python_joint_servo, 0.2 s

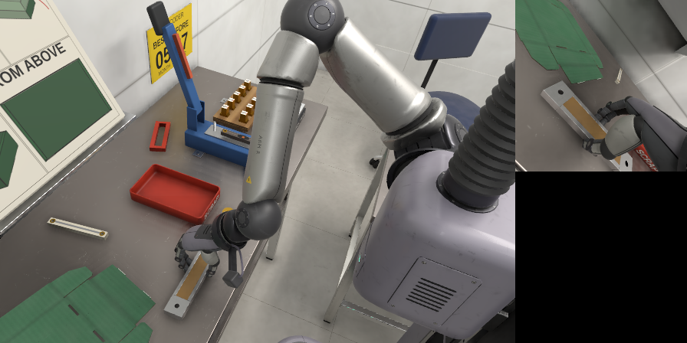R joints 128 2 46 129 -122 -54 137, 381 53 15, -2 3 -100, 100 3 -2, 30, tips 12 16 105, 20 58 105, 5 59 105, -9 36 46. Torso joints 696. Base. Camera 186 395 645, 21 -69 -69, -92 -38 10
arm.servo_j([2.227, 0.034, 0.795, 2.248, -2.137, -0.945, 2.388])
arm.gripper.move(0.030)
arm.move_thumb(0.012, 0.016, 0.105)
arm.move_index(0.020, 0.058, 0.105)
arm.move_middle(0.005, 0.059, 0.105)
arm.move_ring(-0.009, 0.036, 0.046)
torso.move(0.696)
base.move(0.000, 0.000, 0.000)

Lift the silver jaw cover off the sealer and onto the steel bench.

arm.gripper.move(0.032)
arm.move_thumb(0.012, 0.014, 0.105)
arm.move_index(0.020, 0.060, 0.105)
arm.move_middle(0.005, 0.061, 0.105)
